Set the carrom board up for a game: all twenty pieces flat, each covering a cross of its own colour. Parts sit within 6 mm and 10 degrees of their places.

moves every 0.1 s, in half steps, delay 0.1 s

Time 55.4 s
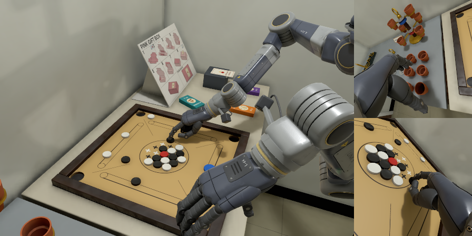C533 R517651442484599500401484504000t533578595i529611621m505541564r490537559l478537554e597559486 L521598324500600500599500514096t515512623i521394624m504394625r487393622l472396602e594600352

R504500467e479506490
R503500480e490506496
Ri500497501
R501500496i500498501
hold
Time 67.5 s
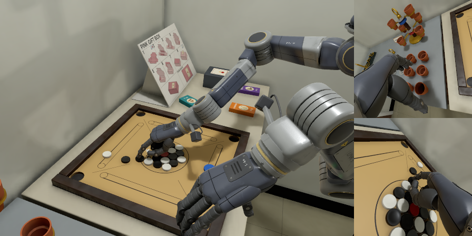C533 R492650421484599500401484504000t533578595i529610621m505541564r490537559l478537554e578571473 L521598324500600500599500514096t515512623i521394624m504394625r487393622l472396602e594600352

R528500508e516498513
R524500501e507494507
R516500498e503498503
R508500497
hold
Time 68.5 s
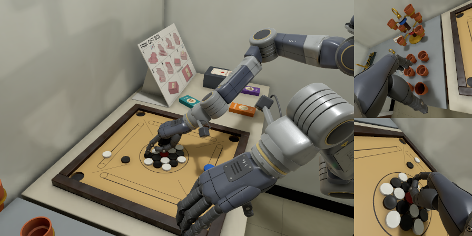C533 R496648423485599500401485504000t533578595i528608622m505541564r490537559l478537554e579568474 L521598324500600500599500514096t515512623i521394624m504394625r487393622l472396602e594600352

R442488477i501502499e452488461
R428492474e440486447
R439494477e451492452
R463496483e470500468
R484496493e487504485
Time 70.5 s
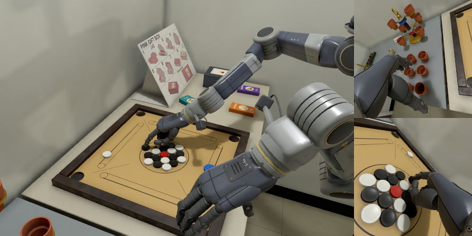C533 R497650435484599500401484504000t533578595i529611621m505541564r490537559l478537554e585568479 L521598324500600500599500514096t515512623i521394624m504394625r487393622l472396602e594600352

R530500501
R520500500
R510500498
Ri499497501
hold
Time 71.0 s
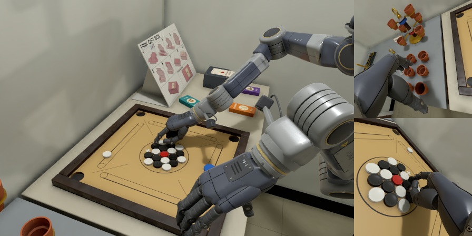C533 R504650436484599500401484504000t533578595i529610621m505541564r490537559l478537554e591569482 L521598324500600500599500514096t515512623i521394624m504394625r487393622l472396602e594600352

hold
R496488499
R487480499
R476480493i500500501e467472488
R463484486i501502500
R439488477i501502499
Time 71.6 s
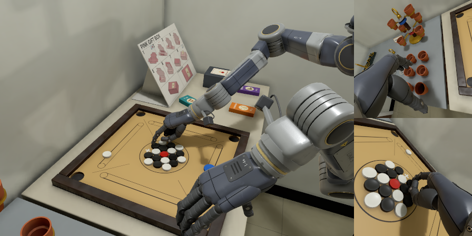C533 R501648436485599500401485504000t533578595i528608622m505541564r490537559l478537554e588566481 L521598324500600500599500514096t515512623i521394624m504394625r487393622l472396602e594600352

R415490470
R401494464e417492433
R399498463e420492424
R405498466e427498420
R416496471
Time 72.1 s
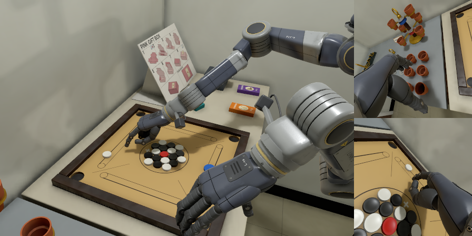C533 R477646428485599500401485504000t533578595i529610621m505541564r490537559l478537554e569563466 L521598324500600500599500514096t515512623i521394624m504394625r487393622l472396602e594600352

R439494479
R466498486
R486498494
hold
hold
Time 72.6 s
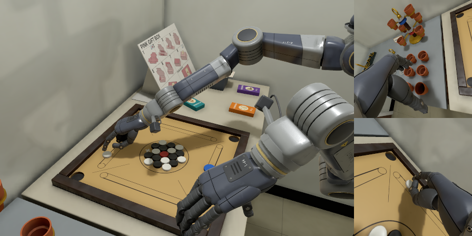C533 R463646423485599500401485504000t533578595i529610621m505541564r490537559l478537554e560564454 L521598324500600500599500514096t515512623i521394624m504394625r487393622l472396602e594600352

hold
hold
hold
R506498497
hold
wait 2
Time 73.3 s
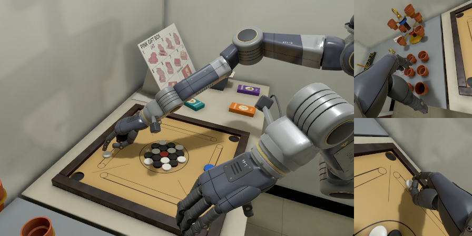C533 R463646423485599500401485504000t533578595i529610621m505541564r490537559l478537554e560564454 L521598324500600500599500514096t515512623i521394624m504394625r487393622l472396602e594600352

R507516499
R513530498
R517522500
R526504505e509494514
R545500511
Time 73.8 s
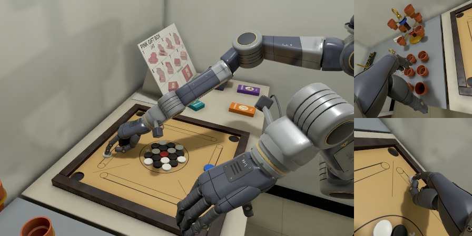C533 R465650423484599500401484504000t533578595i529611621m505541564r490537559l478537554e561567454 L521598324500600500599500514096t515512623i521394624m504394625r487393622l472396602e594600352

R562500519
R579500525i499498501
R588500527e554500562
R585500522
R575500515i500498501
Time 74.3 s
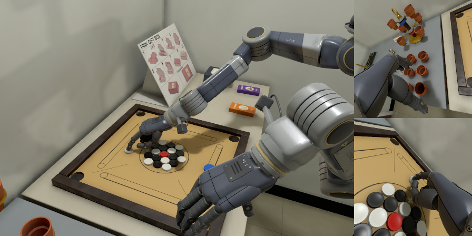C533 R484650429484599500401484504000t533578595i529611621m505541564r490537559l478537554e572566469 L521598324500600500599500514096t515512623i521394624m504394625r487393622l472396602e594600352

R561500506i500498501
R548500502
R533500498i500497501e513496510
R520500497e504494504
R510500498
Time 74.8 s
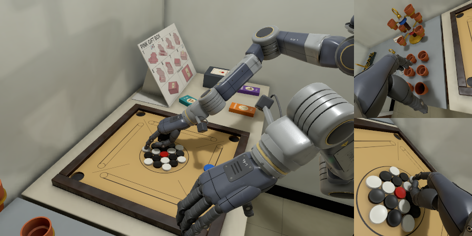C533 R497650431484599500401484504000t533578595i529610621m505541564r490537559l478537554e583568478 L521598324500600500599500514096t515512623i521394624m504394625r487393622l472396602e594600352

hold
hold
R496490499
R490478499
R493470499i500499500
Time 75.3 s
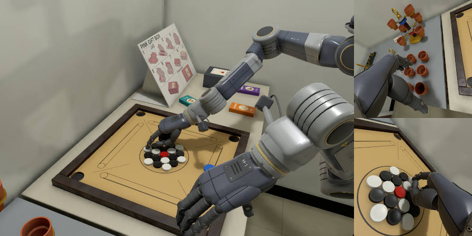C533 R497649431484599500401484504000t533578595i529608622m505541564r490537559l478537554e583567478 L521598324500600500599500514096t515512623i521394624m504394625r487393622l472396602e594600352

R501464499i500501499
R513444498i500502499
R523424500e509436511
R535416498e520428514
R548418497e528430514
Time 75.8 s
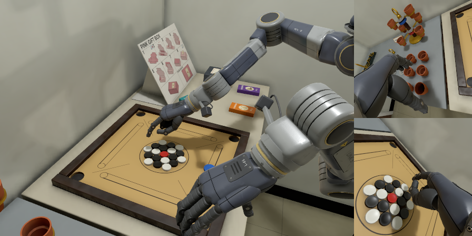C533 R500632431484599500401484504000t533578595i529610621m505541564r490537559l478537554e586553481 L521598324500600500599500514096t515512623i521394624m504394625r487393622l472396602e594600352

R558424495
R566432495
R568446496
R562458497
R545474497e530472504
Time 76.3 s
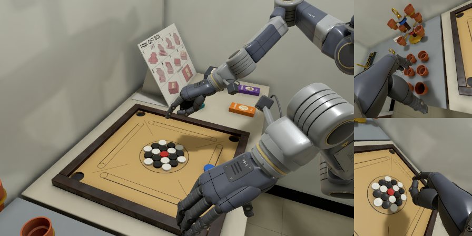C533 R517616430484599500401484504000t533578595i529610621m505541564r490537559l478537554e599540485 L521598324500600500599500514096t515512623i521394624m504394625r487393622l472396602e594600352

R528484497
R514494497
hold
hold
hold
hold
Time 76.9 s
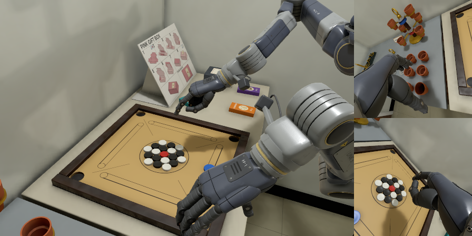C533 R521614430485599500401485504000t533578595i529610621m505541564r490537559l478537554e601537485 L521598324500600500599500514096t515512623i521394624m504394625r487393622l472396602e594600352

Rt500493508i499500501m500499504
Rt497473523i496499502m500500523r500496511l501498503
Rt491439531i494497502m499526552r499507542l501498527
Rt486429522i494496502m499559554r497541561l498521550
Rt486439507m499557535r497566549l493560545
Rt490462497m500537510l493567521
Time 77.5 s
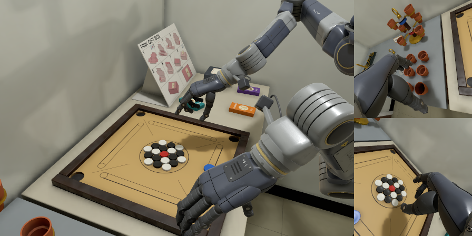C533 R520614430485599500401485504076t520506627i522607624m504587625r487571621l475556605e601537485 L521598324500600500599500514096t515512623i521394624m504394625r487393622l472396602e594600352

Rm500518500r501529502l497546498
Rm500511500r500515498l500516495
Rl500506497
hold
hold
